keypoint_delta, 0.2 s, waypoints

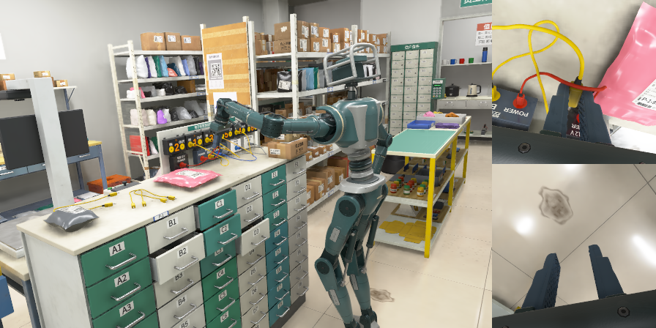R 724 931 2144, 1 100 0, -93 1 -36, 34. L -165 328 1733, -28 94 17, -51 0 -86, 13. Base. Camera 1515, -1 24 97, 100 6 0

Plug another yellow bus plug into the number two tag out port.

R500500500 L500501500506499510493499489 B491561465
